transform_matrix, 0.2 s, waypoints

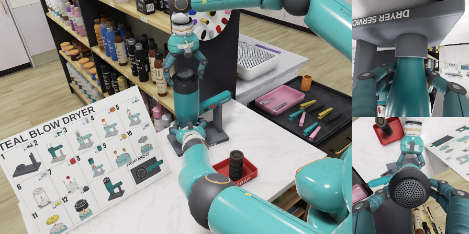R 568 -313 270, 2 1 -100, 78 62 2, 75, tips 0 -48 145, 12 45 147, -12 44 147. L 571 -313 84, 50 -80 -34, 85 53 1, 51, tips 0 34 145, 12 -32 147, -12 -36 147. Base. Camera 197 410 735, 40 -69 -60, -89 -45 -8
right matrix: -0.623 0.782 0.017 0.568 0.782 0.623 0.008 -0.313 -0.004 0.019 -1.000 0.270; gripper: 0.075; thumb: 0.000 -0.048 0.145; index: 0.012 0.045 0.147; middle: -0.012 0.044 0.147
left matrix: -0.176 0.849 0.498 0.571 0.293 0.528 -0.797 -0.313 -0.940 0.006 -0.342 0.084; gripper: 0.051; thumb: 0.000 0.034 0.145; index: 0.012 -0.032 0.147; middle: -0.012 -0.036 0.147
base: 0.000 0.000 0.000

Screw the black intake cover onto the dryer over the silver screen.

right matrix: -0.630 0.776 0.012 0.567 0.776 0.630 0.002 -0.314 -0.006 0.010 -1.000 0.270; gripper: 0.063; thumb: 0.000 -0.049 0.145; index: 0.012 0.046 0.147; middle: -0.012 0.045 0.147
left matrix: -0.177 0.848 0.499 0.571 0.293 0.530 -0.796 -0.312 -0.940 0.005 -0.342 0.085; gripper: 0.036; thumb: 0.000 0.005 0.136; index: 0.012 -0.011 0.142; middle: -0.012 -0.012 0.141
